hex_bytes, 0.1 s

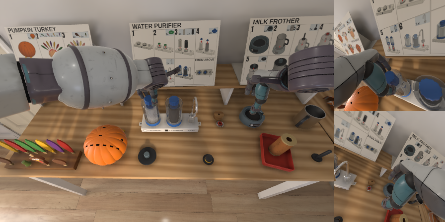R 304 431 380, 0 100 0, 21 0 98, 75, tips 21 11 153, 30 106 155, 5 106 154. L -106 518 485, 2 100 1, 63 -1 -78, 57, tips 21 -19 153, 30 -96 155, 5 -96 154. Camera 741, -3 79 62, 100 4 0

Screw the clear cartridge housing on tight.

8028008008008007FF5E78008008008008008008008008007FE7FF80080080758085E800800800800800800800800800
